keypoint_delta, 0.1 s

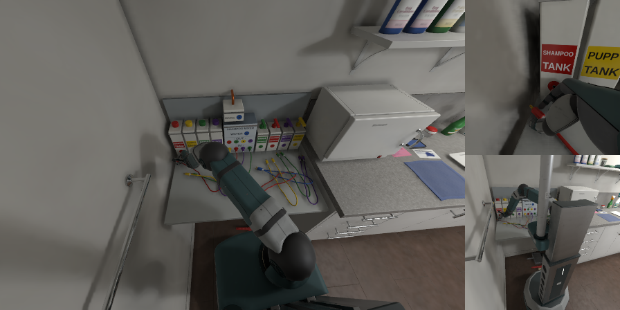R -353 798 634, -64 76 3, 1 -3 100, 14, tips 18 27 124, 15 69 126, 6 43 74. Base. Head -10 49. Camera 1661, 0 76 65, 100 0 0

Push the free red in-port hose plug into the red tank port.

R501504501500500505500501493t497504500i500496500m500500500 B500500500 E499500
